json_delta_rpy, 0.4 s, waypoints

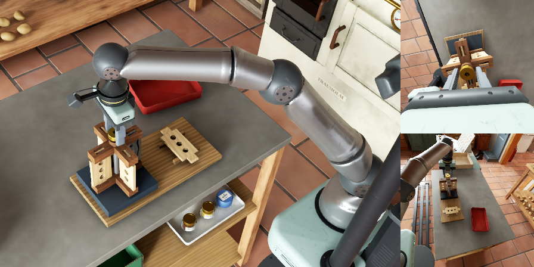R 436 484 218, 0 0 -100, 100 -9 1, 42. Base. Camera -283 911 1183, 47 -46 -75, -62 -78 9

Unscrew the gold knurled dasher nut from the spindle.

{"arm": {"position": {"x": 0.1, "y": -0.1, "z": -1.0}, "rotation": {"roll": 0.0, "pitch": 0.0, "yaw": -0.1}, "grip": 0.18}, "base": {"forward": 0.0, "left": 0.6, "turn_left": 0.0}}
